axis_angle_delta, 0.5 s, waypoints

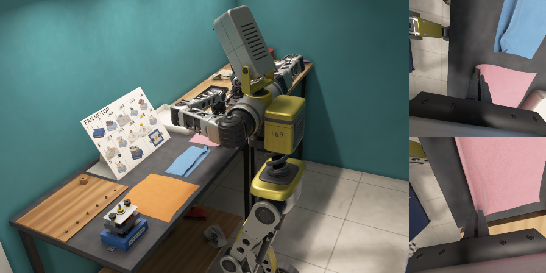R 305 -386 63, 1 0 -100, 100 -2 1, 4. L 308 -189 63, 1 -4 -100, 100 -2 1, 3. Base. Camera -476 1312 970, 44 -76 -47, -88 -47 -7

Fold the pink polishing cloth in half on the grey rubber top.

right position: 4.7 -0.1 2.8; gripper: 0.6
left position: 4.7 0.1 2.8; rotation: -1.00 -0.06 -0.01 2.3; gripper: 0.0
base: 0.0 0.0 0.0
